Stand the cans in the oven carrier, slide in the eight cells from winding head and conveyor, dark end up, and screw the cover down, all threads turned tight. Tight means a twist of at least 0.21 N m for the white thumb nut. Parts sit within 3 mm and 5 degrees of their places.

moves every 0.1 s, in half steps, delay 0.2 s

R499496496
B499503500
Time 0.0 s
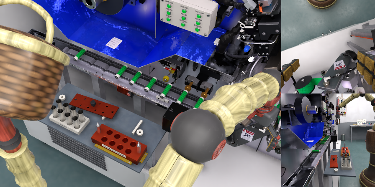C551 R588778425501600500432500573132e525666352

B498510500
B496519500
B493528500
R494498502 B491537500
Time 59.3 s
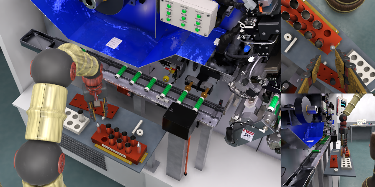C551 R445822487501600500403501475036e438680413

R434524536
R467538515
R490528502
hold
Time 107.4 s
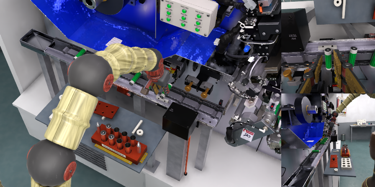C551 R516805500517594529414500550028e465677404

R503506501
R504518505
R504522505
R504518505500500500472
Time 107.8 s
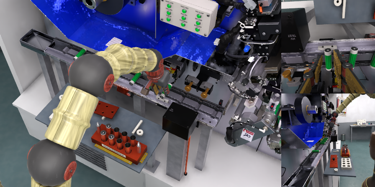C551 R516807500517594529414500550028e466679405

R503514503
R503514501
R502508499
hold
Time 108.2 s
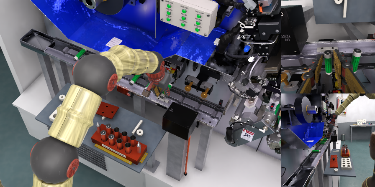C551 R517812502517594529414500550023e467682408

hold
hold
hold
hold
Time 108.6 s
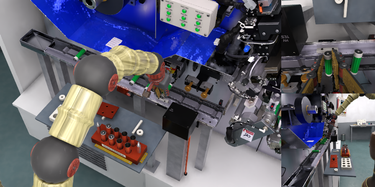C551 R517812502517594529414500550019e468682408

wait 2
R495474487
R486456473
R467456453500506504500
R452474435497512514500
R451490444492520529500
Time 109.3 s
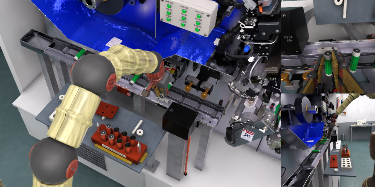C551 R515807499517594529414500551019e464676402

R453500462488528541500
R457506476486532548500
R457506476488532547500
R455504472488534547500
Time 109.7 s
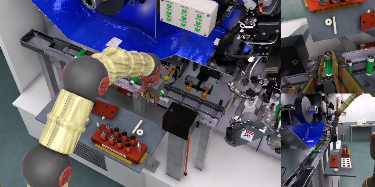C551 R504806488499598522426485565019e466675400

R453500471488534547500
R453500471488534547500
R453502473490534547500
R454504475490534547500
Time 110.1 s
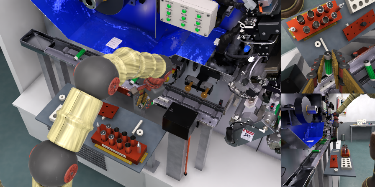C551 R494807483471594517452471583019e471677401

R456502474488532547500
R455502472488532547500
R455504472488534547500
R456504474488534547500
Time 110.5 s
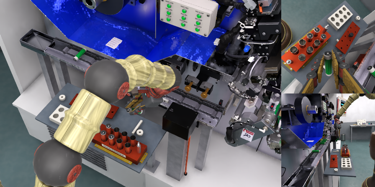C551 R484808477445581519485468593019e477681401

R461506476488534547500
R468514482488534547500
R475522486490534547500
R485530489490534547500
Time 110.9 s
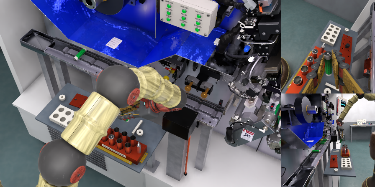C551 R475810473426561529519477595019e485688402

R493534492489532543500
R497528497491524533500
R499518498495516521500
R499508496
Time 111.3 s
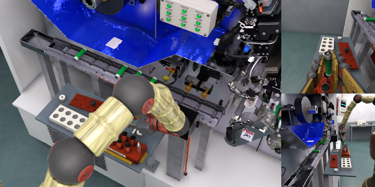C551 R472817471419538544546496589019e494700404

hold
R499496496500500500500
hold
hold
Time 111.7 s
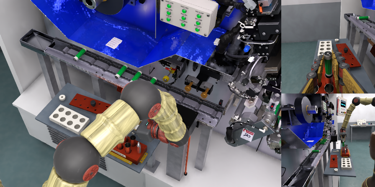C551 R472820471419534547550500586019e495703404

R501498497
R499502498
R499504498
R499504498
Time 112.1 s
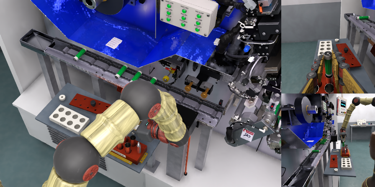C551 R472820471418534547550501586019e495703405

R499506496
R499508496
R499496498500500500500
R499496498
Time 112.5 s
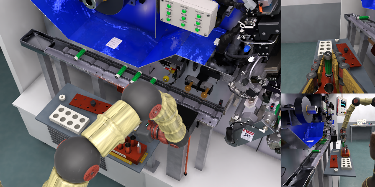C551 R472821471418532547550500586019e496705405

R497496499499500498500
hold
hold
hold
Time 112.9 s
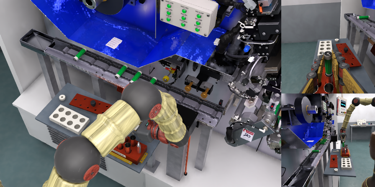C551 R472821471418533547550500586019e495704405

hold
R500492496
R499486496
hold
hold
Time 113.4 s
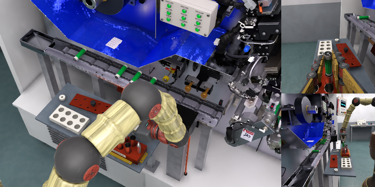C551 R472820471418533547550500586019e495703405

R501496497500500500500
hold
hold
hold
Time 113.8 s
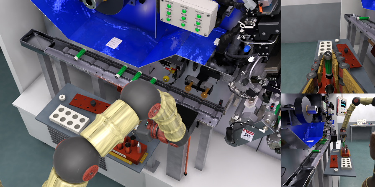C551 R472819471418533547550500586019e495703405

R502496495
R506496493
R507498495
R505502496
R501506497
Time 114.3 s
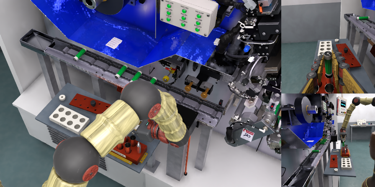C551 R473819471419533547550500586019e496703404

R499506496
R499506496
R499506496
R499508498
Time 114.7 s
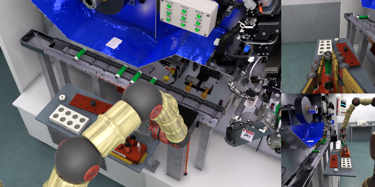C551 R473821471418533547550501586019e496704405

R499508498
R501508497
R501508497
R499508496
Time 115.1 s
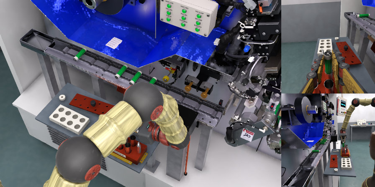C551 R473824471418533547550500587019e497707405

R499508496
R499508496
R501506497
R501506497
